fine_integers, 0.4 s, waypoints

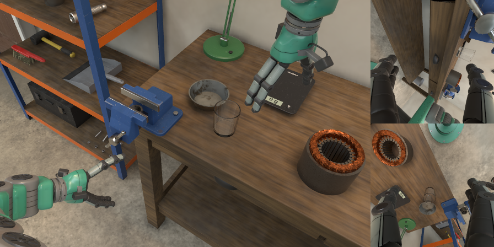R 455 -279 1203, 0 0 -100, 11 99 0, 126, tips 0 -75 146, 12 74 147, -12 74 147. L 677 48 878, -4 -87 -49, 17 -49 86, 126, tips 0 75 145, 12 -74 147, -12 -74 147. Camera 173 186 1648, 54 -41 -74, -60 -80 1
45479,-27863,120261,1688,31357,-5,12610,0,-7487,14559,1151,7362,14675,-1151,7362,14675,67679,4802,87792,20761,1506,-1498,12610,0,7513,14545,1152,-7407,14654,-1151,-7407,14654

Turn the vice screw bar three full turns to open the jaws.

45479,-27877,120258,1691,31367,0,12610,0,-7487,14559,1152,7361,14675,-1152,7361,14675,68204,4147,87014,20497,1585,-1463,12610,0,7515,14544,1152,-7410,14652,-1152,-7410,14652
